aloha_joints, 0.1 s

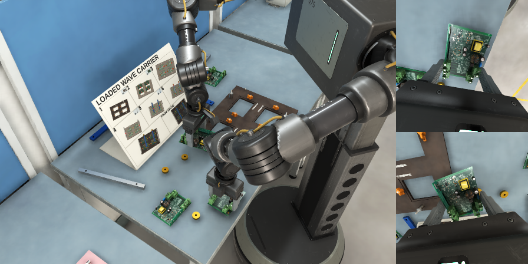R joints 85 9 -121 97 -58 -8 -138, 460 -99 97, 0 0 -100, 71 70 0, 80. L joints 80 14 -129 97 -50 -14 -151, 439 150 37, 1 0 -100, -62 79 0, 79. Torso joints 920. Base. Camera 684 755 1049, -18 -66 -73, -96 27 -1
[1.402, 0.246, -2.247, 1.694, -0.874, -0.250, -2.631, 0.72, 1.486, 0.165, -2.120, 1.686, -1.020, -0.143, -2.414, 0.73, 0.920, 0.000, 0.000, 0.000]

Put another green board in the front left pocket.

[1.480, 0.273, -2.196, 1.812, -0.957, -0.228, -2.458, 0.63, 1.483, 0.169, -2.117, 1.701, -1.024, -0.153, -2.388, 0.64, 0.920, 0.000, 0.000, 0.000]
